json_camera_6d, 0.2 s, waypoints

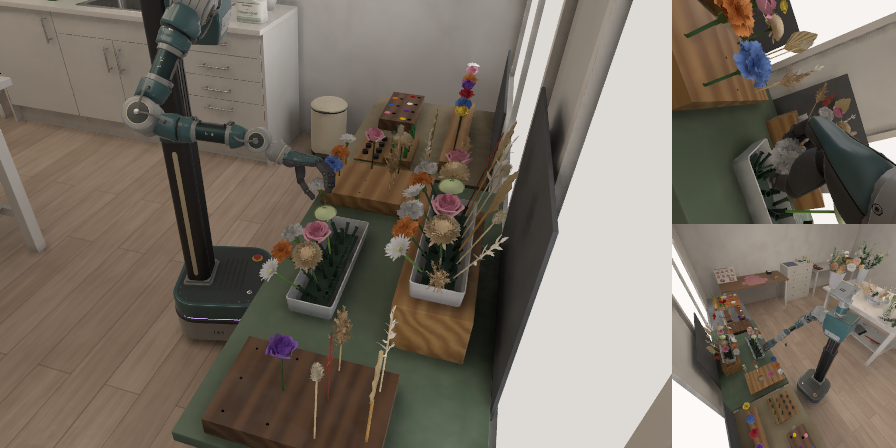R -44 -91 1435, 37 92 11, 93 -37 0, 35, tips 15 21 124, 21 71 125, 4 71 125, -13 66 122, -28 67 109. Base. Camera 893, 3 -81 -59
{"arm": {"position": [-0.044, -0.091, 1.435], "rotation": [-0.037, -0.102, 0.994, 0.928, -0.372, -0.004], "gripper": 0.035, "thumb": [0.015, 0.021, 0.124], "index": [0.021, 0.071, 0.125], "middle": [0.004, 0.071, 0.125], "ring": [-0.013, 0.066, 0.122], "little": [-0.028, 0.067, 0.109]}, "base": [0.000, 0.000, 0.000]}

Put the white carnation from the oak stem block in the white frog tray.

{"arm": {"position": [-0.039, -0.076, 1.437], "rotation": [-0.036, -0.102, 0.994, 0.928, -0.374, -0.004], "gripper": 0.034, "thumb": [0.015, 0.022, 0.124], "index": [0.021, 0.070, 0.125], "middle": [0.004, 0.071, 0.125], "ring": [-0.013, 0.065, 0.122], "little": [-0.028, 0.067, 0.109]}, "base": [0.000, 0.000, 0.000]}
